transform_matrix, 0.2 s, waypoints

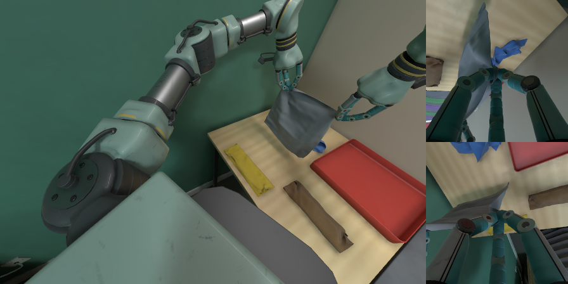R 604 -41 305, 17 15 -97, -94 -27 -21, 0, tips 0 -6 148, 7 2 149, -6 7 149. L 689 161 295, 26 -32 -91, 81 59 2, 2, tips 0 9 148, 8 -4 149, -8 -6 149. Base. Camera 87 50 590, 49 41 -77, 64 -77 0
right matrix: 0.290 -0.942 0.171 0.604 -0.952 -0.266 0.151 -0.041 -0.097 -0.206 -0.974 0.305; gripper: 0.000; thumb: 0.000 -0.006 0.148; index: 0.007 0.002 0.149; middle: -0.006 0.007 0.149
left matrix: -0.530 0.808 0.257 0.689 0.743 0.589 -0.319 0.161 -0.409 0.021 -0.912 0.295; gripper: 0.002; thumb: 0.000 0.009 0.148; index: 0.008 -0.004 0.149; middle: -0.008 -0.006 0.149
base: 0.000 0.000 0.000

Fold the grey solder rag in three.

right matrix: 0.285 -0.937 0.204 0.617 -0.955 -0.258 0.149 -0.047 -0.087 -0.237 -0.968 0.299; gripper: 0.006; thumb: 0.000 0.007 0.141; index: -0.011 -0.006 0.137; middle: 0.012 -0.007 0.137
left matrix: -0.512 0.794 0.328 0.704 0.725 0.604 -0.332 0.157 -0.461 0.068 -0.885 0.285; gripper: 0.003; thumb: 0.000 -0.006 0.141; index: -0.010 0.006 0.138; middle: 0.010 0.006 0.138
